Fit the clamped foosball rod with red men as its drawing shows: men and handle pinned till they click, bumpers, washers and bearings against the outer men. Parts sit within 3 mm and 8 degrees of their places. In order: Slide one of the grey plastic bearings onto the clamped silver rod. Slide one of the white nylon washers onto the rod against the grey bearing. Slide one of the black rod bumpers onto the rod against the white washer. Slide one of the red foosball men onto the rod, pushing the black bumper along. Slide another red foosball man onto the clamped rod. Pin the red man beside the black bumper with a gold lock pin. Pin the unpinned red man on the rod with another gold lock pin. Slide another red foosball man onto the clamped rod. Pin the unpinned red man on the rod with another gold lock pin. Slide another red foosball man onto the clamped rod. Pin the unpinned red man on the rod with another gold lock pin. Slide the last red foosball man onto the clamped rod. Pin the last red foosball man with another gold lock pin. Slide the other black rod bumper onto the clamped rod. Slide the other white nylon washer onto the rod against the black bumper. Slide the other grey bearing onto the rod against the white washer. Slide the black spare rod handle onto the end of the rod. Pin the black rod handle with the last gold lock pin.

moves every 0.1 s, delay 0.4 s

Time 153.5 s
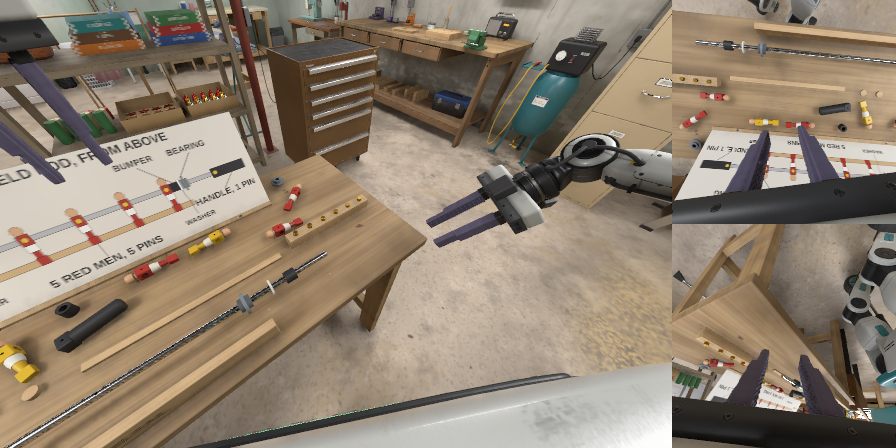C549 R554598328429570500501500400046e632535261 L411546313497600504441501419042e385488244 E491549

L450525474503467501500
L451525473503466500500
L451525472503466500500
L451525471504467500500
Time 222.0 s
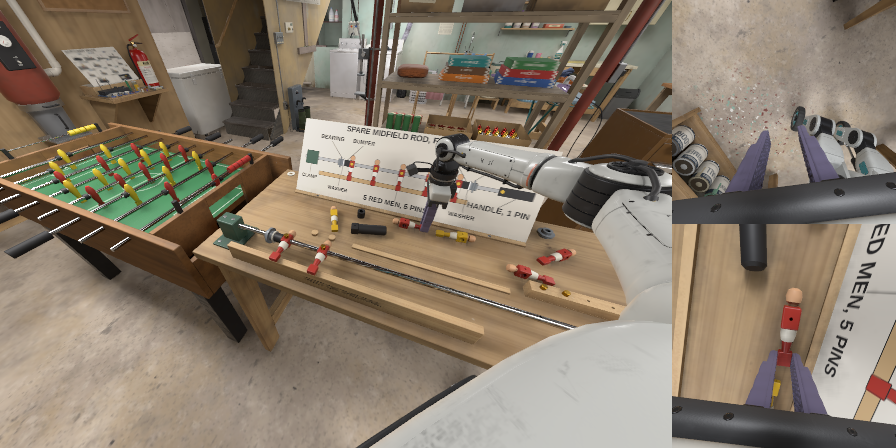C543 R572625383500600500528500596021e598546314 L387599223510599491561501579042e382542155 E475542

R497468472
R497473471
R498482477
R498490486
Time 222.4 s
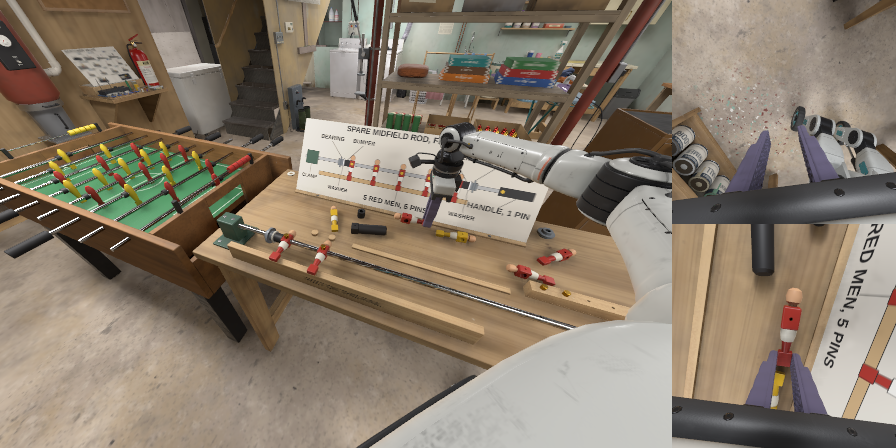C543 R572616380500600500528500596021e601543312 L387599223510599491561501579042e382542155 E475542

R499495494
R499498498
hold
hold
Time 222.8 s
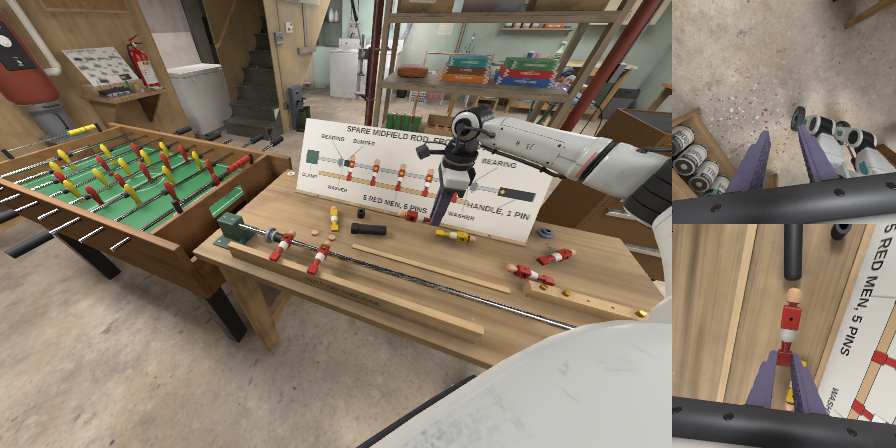C543 R571606370500600501528499596021e609540305 L387599224510599491561501579042e382542155 E475542

hold
B509500500
B523500500
B538500499
B549500499
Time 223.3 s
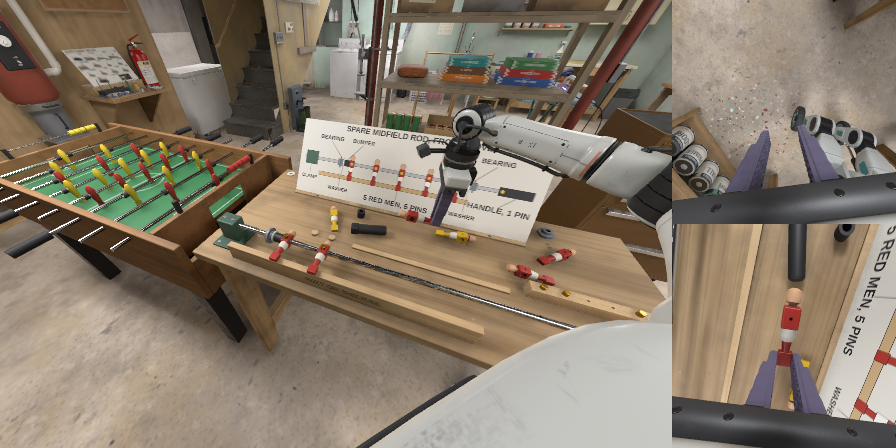C543 R570605368500600500528500596021e610539305 L387599223510599491561501579042e382542155 E475542

R500501501 B554500500
B553500500
B547500500
B536500500
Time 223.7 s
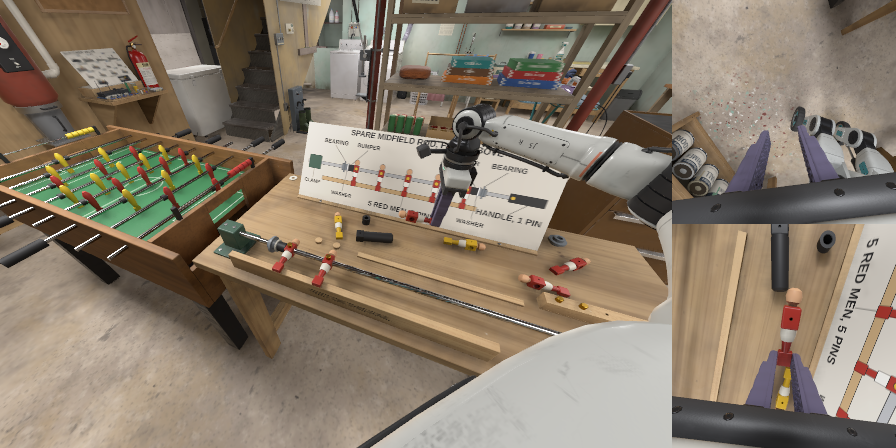C542 R570605369500600500528500596021e611539302 L387599224510599492561501579042e384542152 E475542

B520500500
B506500498
B499500491
B498500481
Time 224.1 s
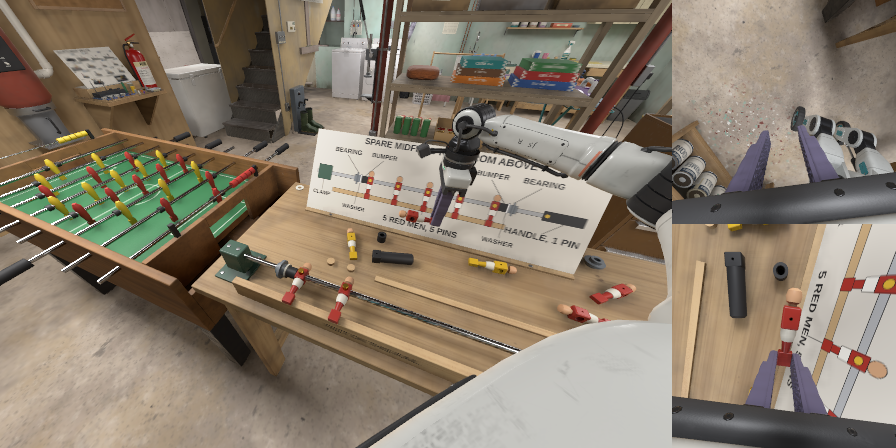C543 R571605368500600499528500596021e611539302 L387599223510599491561501579042e383542153 E475542

B499500470
R501500500 L500500502 B500500460
B501500451
R501500500 B501500443
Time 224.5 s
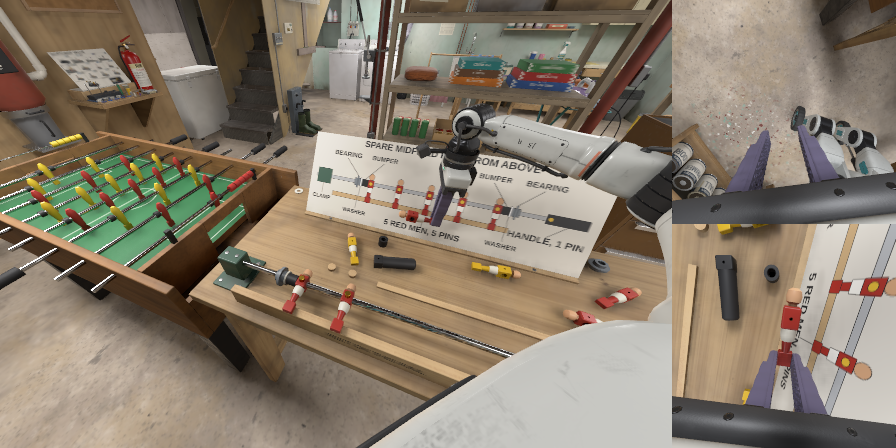C542 R570605369500600500528500596021e610539305 L387599224510599491561501579042e382542155 E475542

B501500436
B500500430
R501500499 B500500426
L500500500 B500500424
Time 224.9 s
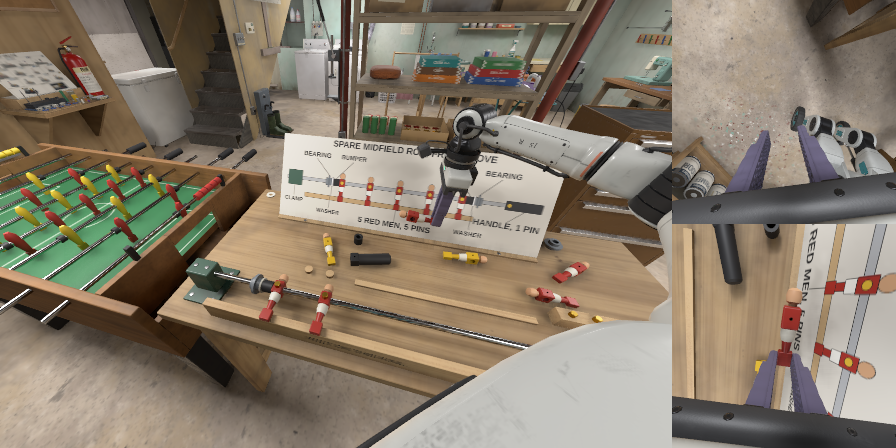C543 R571605368500600500528500596021e608539307 L387599224510599491561501579042e384542152 E475542

L500500501 B500500424
B500500425
B500500427
B500500431
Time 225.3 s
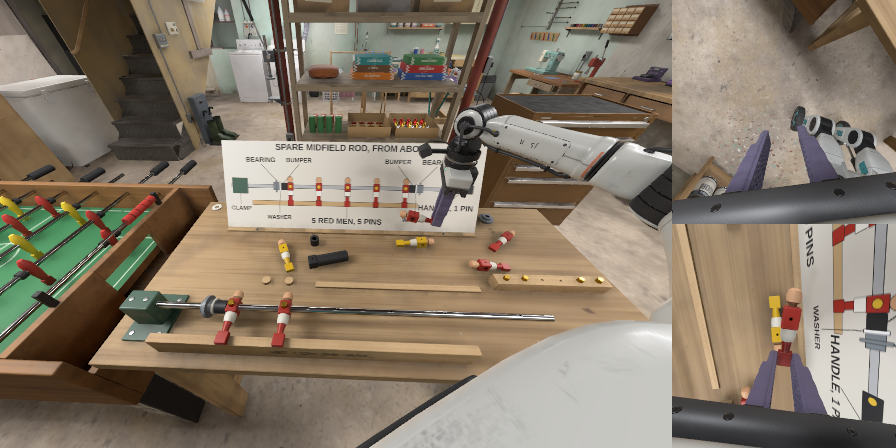C543 R571605368500600500528500596021e607539307 L387599224510599491561501579042e384542152 E475542

B500500437
L500500499 B500500444
B500500452
R499500500 B500500461
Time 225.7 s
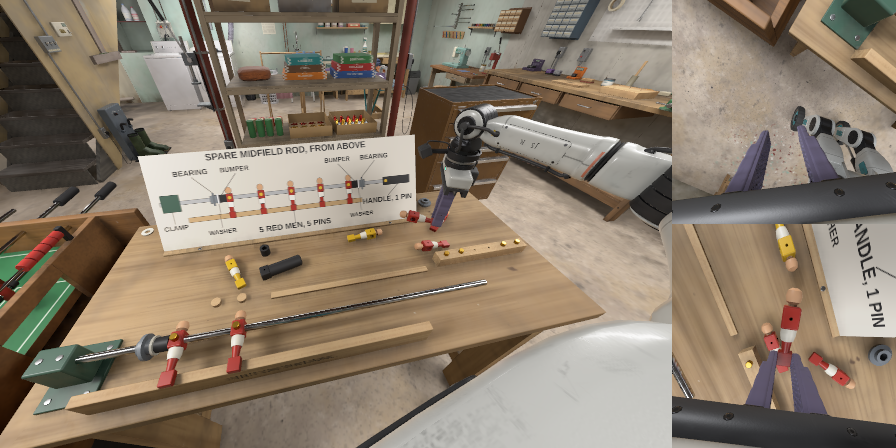C543 R571605368500600500528500596021e608539307 L387599224510599491561501579042e383542152 E475542

B500500472
R499500501 B500500483
R498499501 L500500499 B500500493
hold
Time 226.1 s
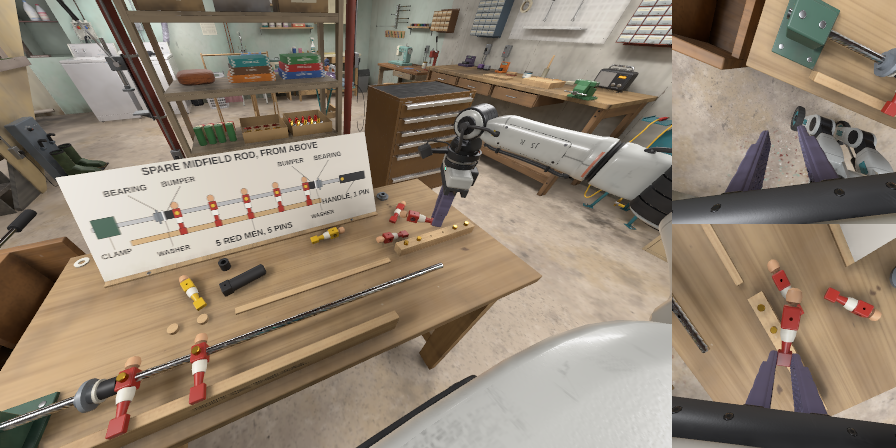C543 R571605368500600500528500596021e609539306 L387599224510599491561501579042e383542153 E475542

hold
R500500500
L500500500
hold
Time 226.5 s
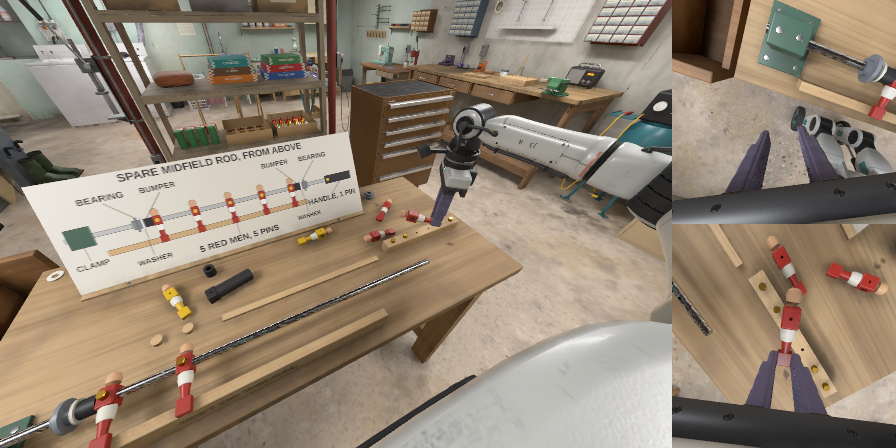C543 R570605368500600500528500596021e610539305 L387599224510599491561501579042e382542155 E475542

hold
R501500494499504500500
R501500485498509499500
R502500472497517498500
R504500461495524497500
R505500454494528496500
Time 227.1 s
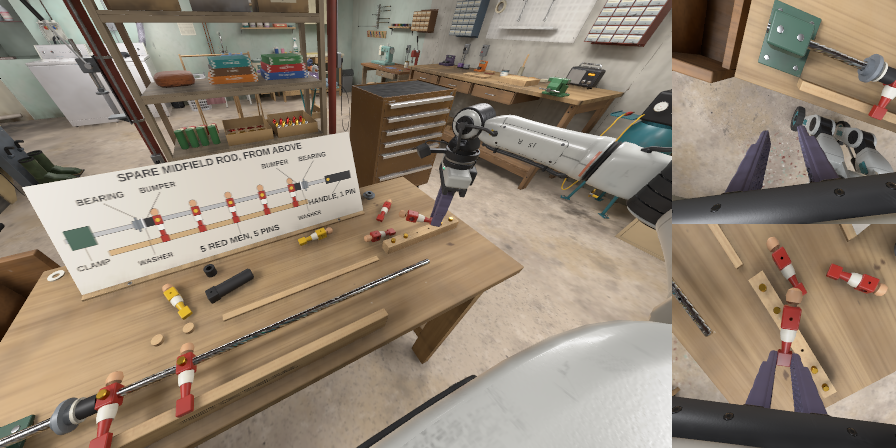C543 R571605368500600500529500596021e610539305 L387599224510599491561501579042e382542155 E475542

R504500451494530495500
R504500450494531494500
R504501451495530494500
R501505460496524495500
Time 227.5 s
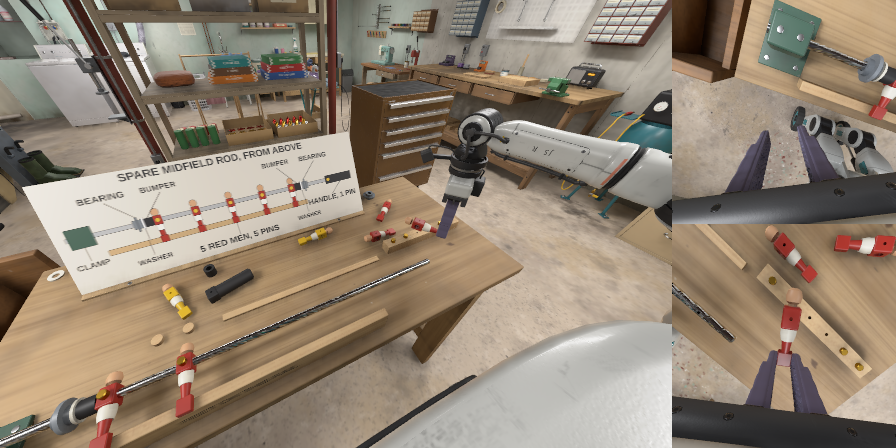C543 R571605357503600495551503586021e614539300 L387599224510599491561501579042e382542155 E475542

R497510471496516496500
R495512484497508498500
R494511493
R496507498
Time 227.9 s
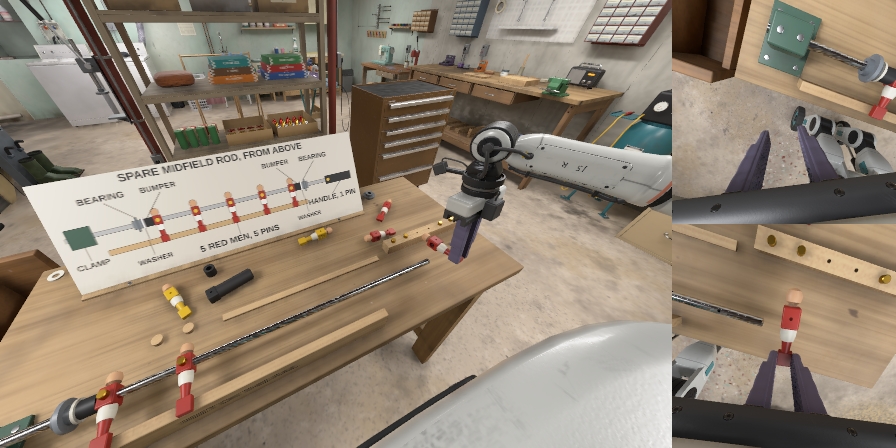C543 R573605335507599486584502554021e621539291 L387599224510599491561501579042e382542155 E475542

hold
hold
hold
R498500499501500499500
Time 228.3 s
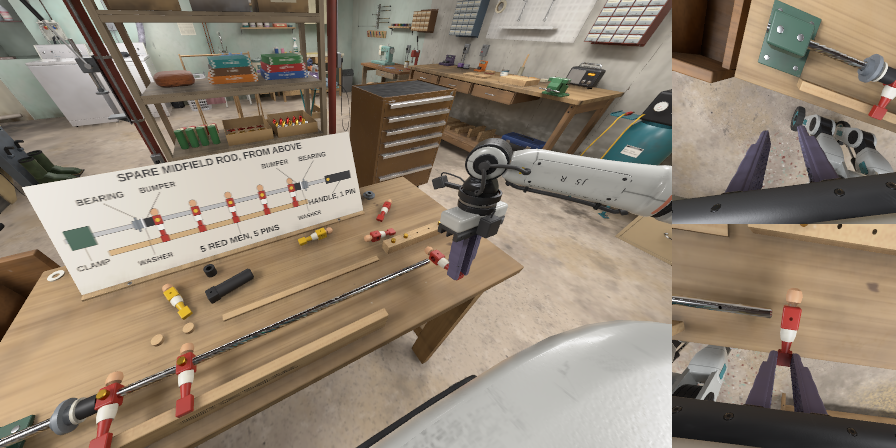C543 R571610327508598481591500541021e622539290 L387599224510599491561501579042e382542155 E475542

R496499499
R496499499
R497499499500500499500
R496500498
R494500497
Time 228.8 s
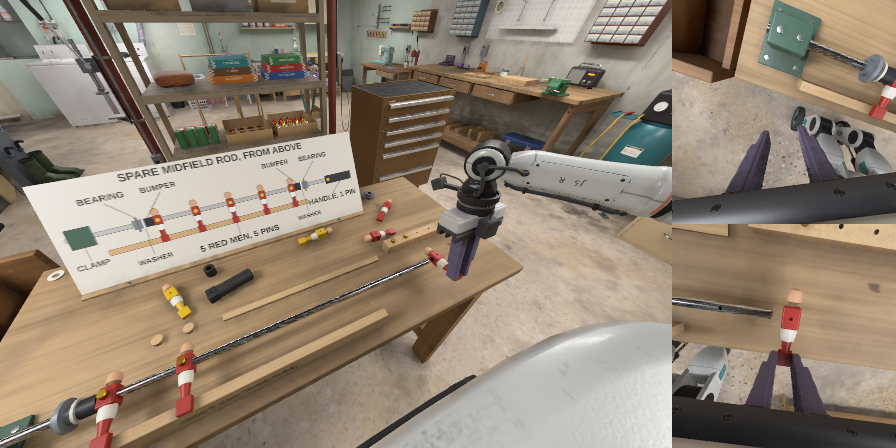C543 R570611327508598482591500541021e622539290 L387599224510599491561501579042e382542155 E475542

R492500496
R491500496
R488500495
R483500492
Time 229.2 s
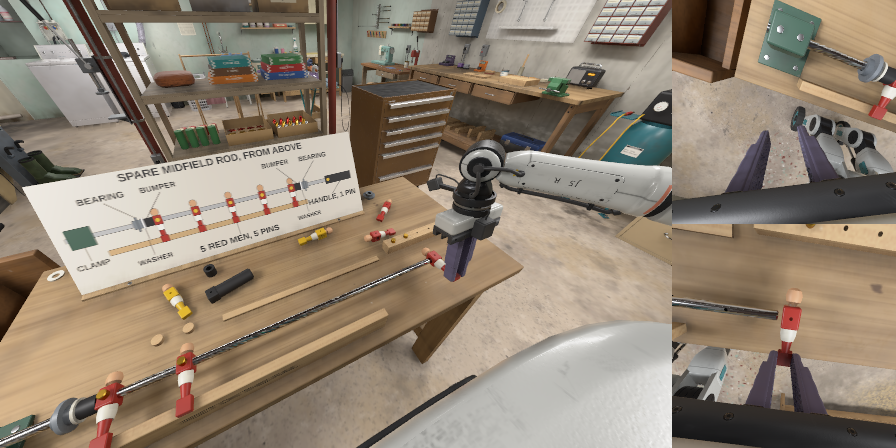C543 R569610326510598482591498541021e621539291 L387599224510599491561501579042e382542155 E475542

R476500489
R470500486
R463500483e483501521
R457500480e475501526
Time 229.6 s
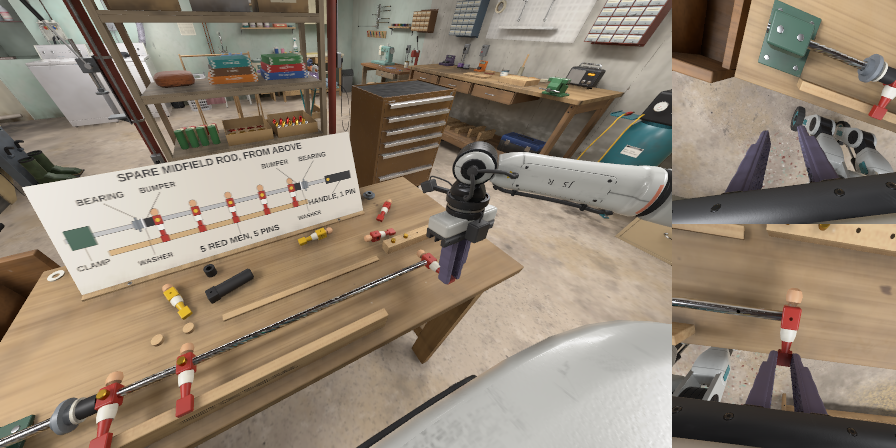C543 R564610324510598482591498541021e620540293 L387599224510599491561501579042e382542155 E475542

R452500478e470503529
R449501477
R448501477
R448501477
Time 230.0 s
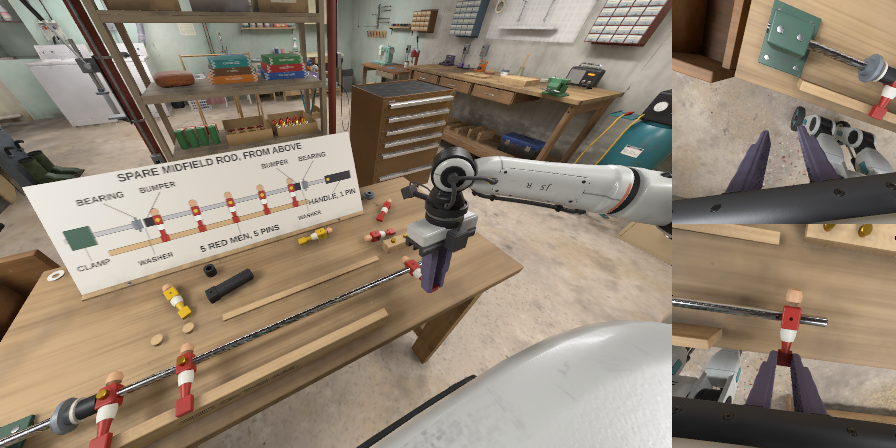C543 R551610318510598483591498541021e614541301 L387599224510599491561501579042e382542155 E475542

R448501477
R448501477e447503521
R448501477
R448501477
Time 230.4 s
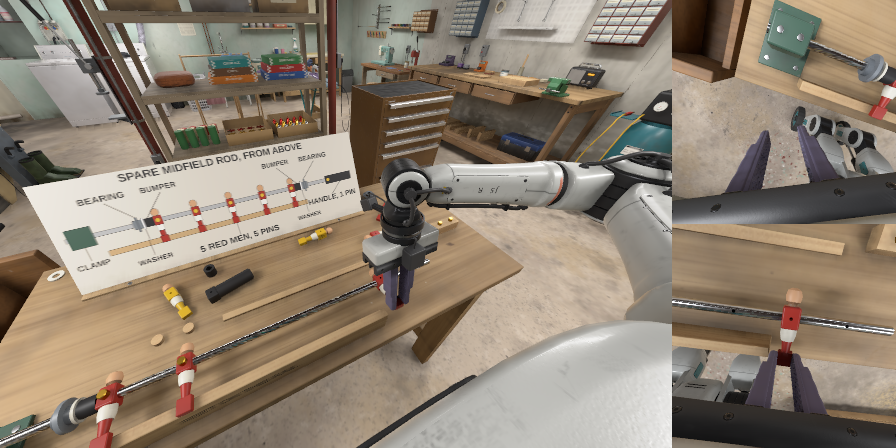C543 R529610308510598483591498541021e597543315 L387599224510599491561501579042e382542155 E475542

R448501477
R449501477
R451501478
R454501480
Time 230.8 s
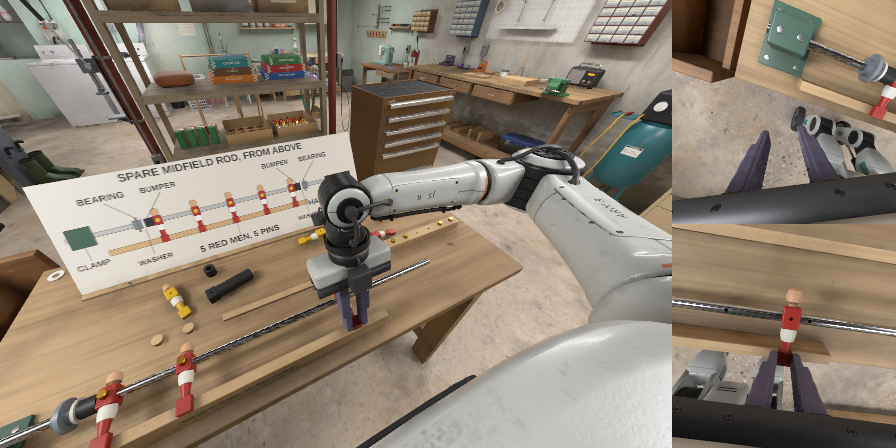C543 R506610298510598482591498541021e573545324 L387599224510599491561501579042e382542155 E475542

R460501483
R466502486
R474502489
R481501493
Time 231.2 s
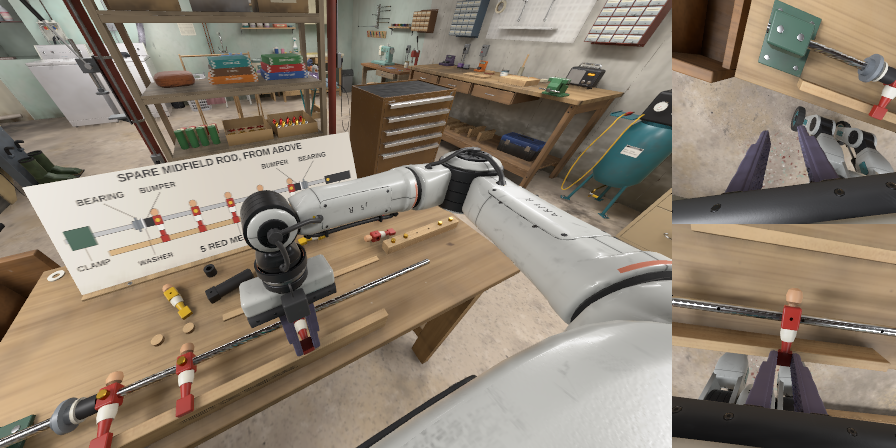C543 R486610289510598482591498541021e547547326 L387599224510599491561501579042e382542155 E475542

R488501496
R494502499500500501500
R498503500503500502500
R500504501505500503500
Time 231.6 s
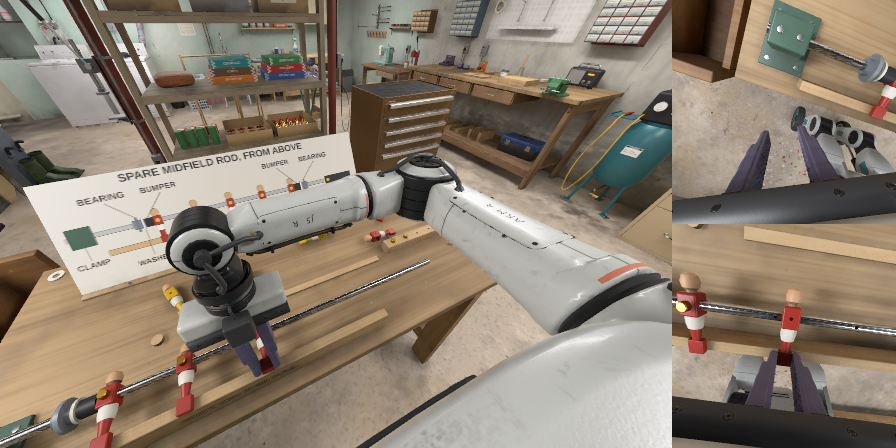C543 R468611281510598483591498541021e531547322 L387599224510599491561501579042e382542155 E475542

R500503501
hold
hold
R500501501500500500521
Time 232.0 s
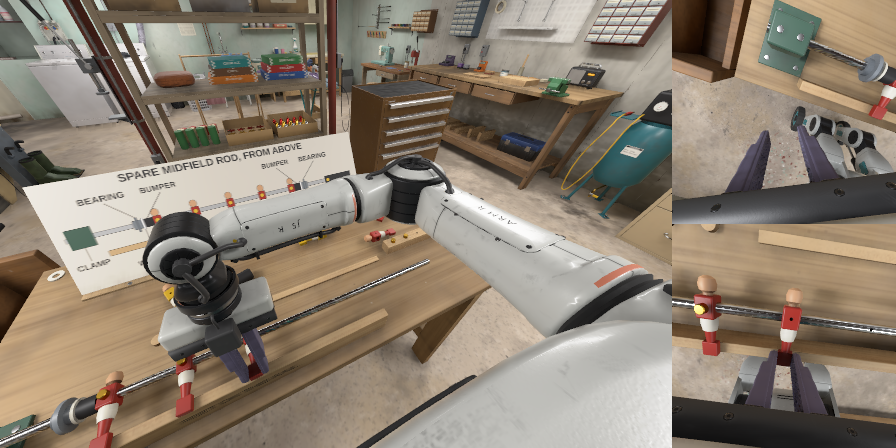C543 R465611279508598485591499541021e527547321 L387599224510599491561501579042e382542155 E475542

hold
hold
hold
hold
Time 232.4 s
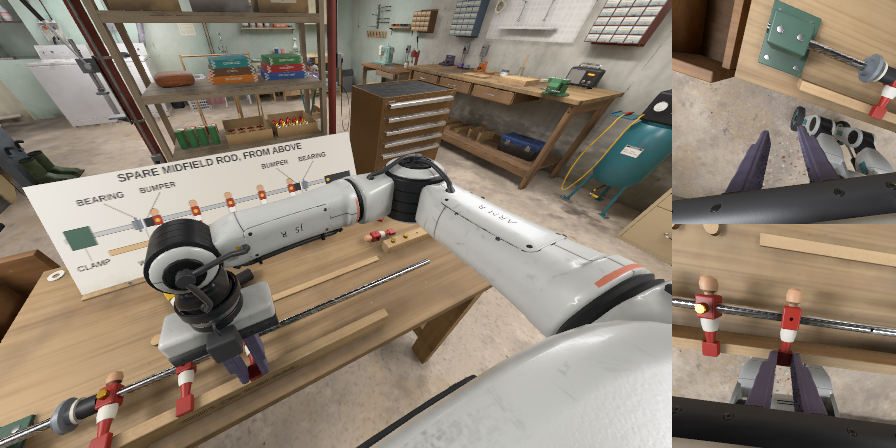C543 R465611279507599487591499541021e528546321 L387599224510599491561501579042e382542155 E475542

R501500501
R501496501
R501488500
R505482504501502499488
